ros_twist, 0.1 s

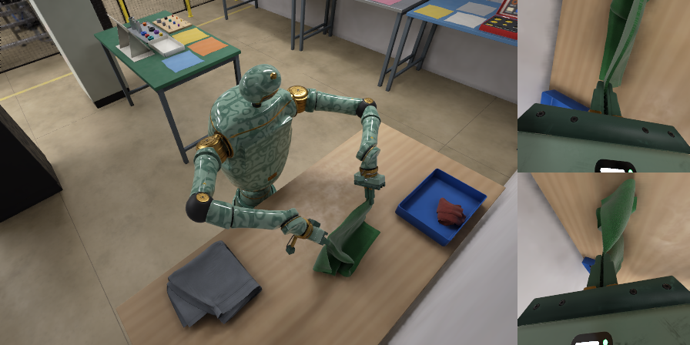R 578 -130 999, 39 50 -77, -87 -6 -48, 2. L 581 153 978, 43 -22 -88, -90 -6 -42, 3. Base. Camera 838 -603 1975, -53 40 -75, 66 75 -6

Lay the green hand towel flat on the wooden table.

right_twist: {linear: {x: -0.099, y: -0.010, z: -0.076}, angular: {x: 0.00, y: 0.14, z: 0.06}}
right_gripper: {position: 0.001}
left_twist: {linear: {x: -0.101, y: 0.002, z: -0.079}, angular: {x: 0.08, y: 0.15, z: 0.02}}
left_gripper: {position: 0.000}
cmd_vel: {linear: {x: 0.000, y: 0.000}, angular: {z: 0.00}}
